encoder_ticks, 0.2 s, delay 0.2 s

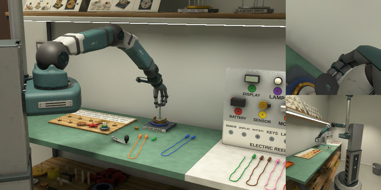R joints -40 74 55 13 0, 630 492 953, 1 1 -100, 77 64 1, 48, tips 15 12 124, 24 75 125, 6 75 125. Torso joints 810. Base. Camera 19 -1325 1462, 26 94 -23, 96 -27 0
1597,2887,2673,2201,2048,48,15,12,124,24,75,125,6,75,125,810,0,0,2048

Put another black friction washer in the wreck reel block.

1597,2896,2666,2195,2049,33,15,19,124,23,71,125,6,71,125,810,0,0,2048
